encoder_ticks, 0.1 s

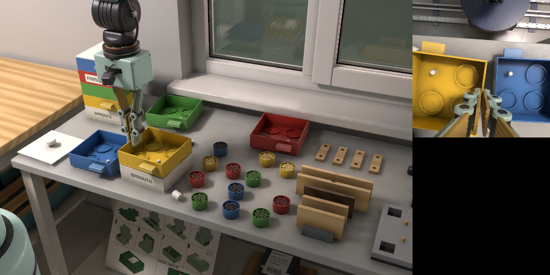R joints 5 26 137 -2 17 0, 535 -50 95, 0 -1 -100, 6 100 -1, 2. Torso joints 37. Base. Camera -321 -714 739, 76 39 -52, 44 -90 -3
2108,2345,3604,2028,2244,2048,2,37,0,0,2048

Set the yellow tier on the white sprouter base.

2107,2348,3606,2021,2239,2055,0,37,0,0,2048
